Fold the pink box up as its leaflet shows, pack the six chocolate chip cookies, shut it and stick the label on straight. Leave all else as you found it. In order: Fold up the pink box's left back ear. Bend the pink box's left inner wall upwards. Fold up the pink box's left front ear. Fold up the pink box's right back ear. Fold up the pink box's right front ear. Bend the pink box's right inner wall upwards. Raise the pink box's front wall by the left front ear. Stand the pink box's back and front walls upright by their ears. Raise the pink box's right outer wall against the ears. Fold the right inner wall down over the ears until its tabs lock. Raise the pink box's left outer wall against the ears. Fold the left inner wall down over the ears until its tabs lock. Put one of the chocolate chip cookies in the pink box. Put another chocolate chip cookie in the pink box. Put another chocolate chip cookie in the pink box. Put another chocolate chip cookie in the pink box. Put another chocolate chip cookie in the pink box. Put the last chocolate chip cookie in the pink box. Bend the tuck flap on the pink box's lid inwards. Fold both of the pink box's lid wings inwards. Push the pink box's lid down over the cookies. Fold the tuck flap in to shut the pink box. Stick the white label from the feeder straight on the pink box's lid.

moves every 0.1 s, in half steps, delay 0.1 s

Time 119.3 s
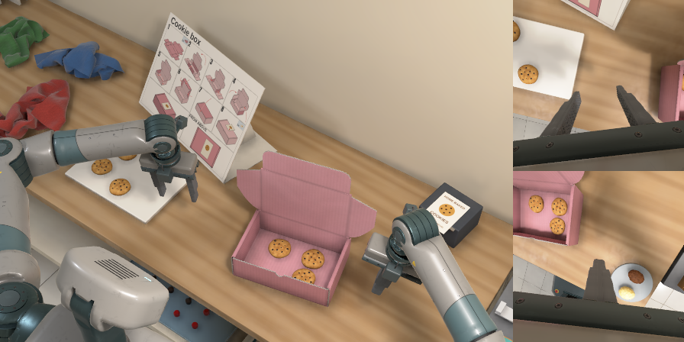C548 R556855480484598515591520464000e593811392 L435866562505599516597499477073e351800524

L351506581501486502503
L350510578503484501500e424494469
L353518576502484499500e433496470
L374546569502484499500e452508475
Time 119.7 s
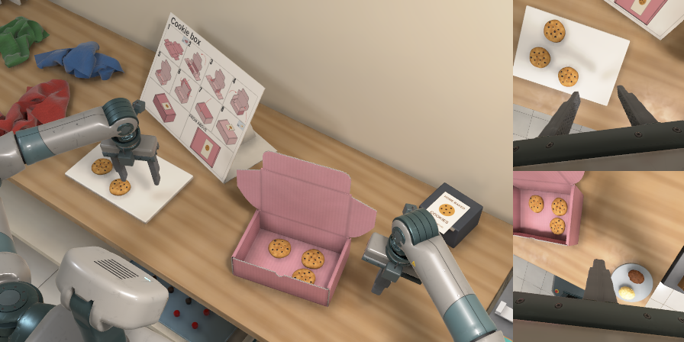C548 R556855480484598515591520464000e593811392 L413867575503599517599500485076e340800520

L403572560500486500500e477520485
L443566536501490502500e495526493
L475536518e504514500
hold
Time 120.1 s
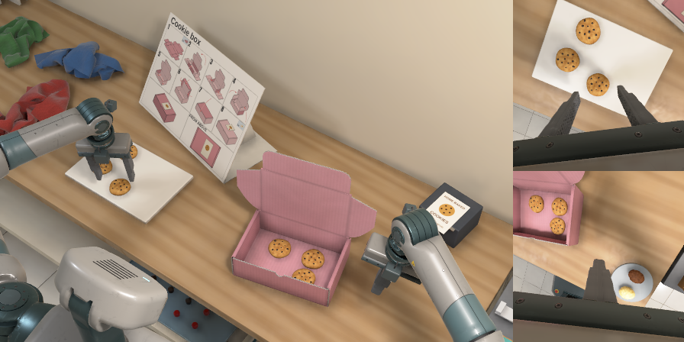C548 R556855480485598515591520463000e593811392 L397878585502599516600500492076e333803516

hold
hold
hold
hold
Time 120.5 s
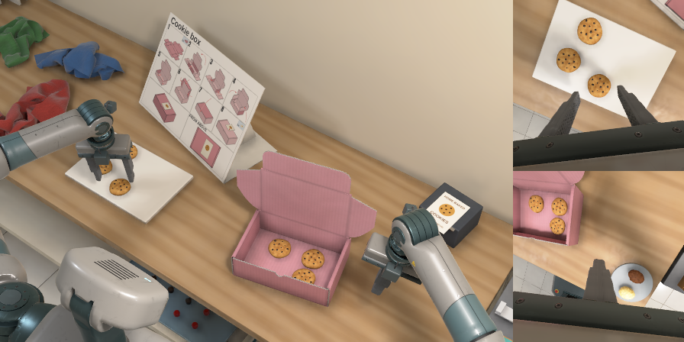C548 R556855480485598515591520464000e593811392 L397878585501599517600500493076e333802516

L504498499
hold
hold
hold
L500530504
